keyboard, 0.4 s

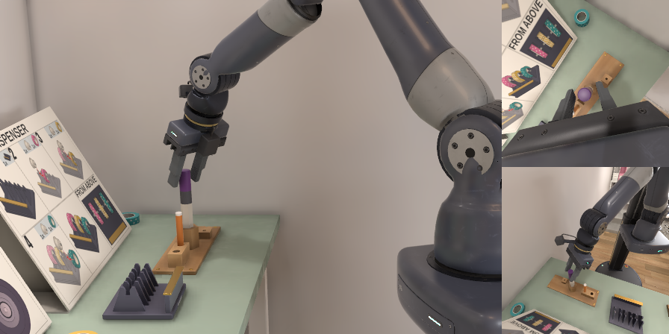R -138 377 1515, -31 90 31, 71 0 70, 42. Camera 523, -1 23 97, 100 4 0

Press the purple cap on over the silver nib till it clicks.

> d1 r7 s1
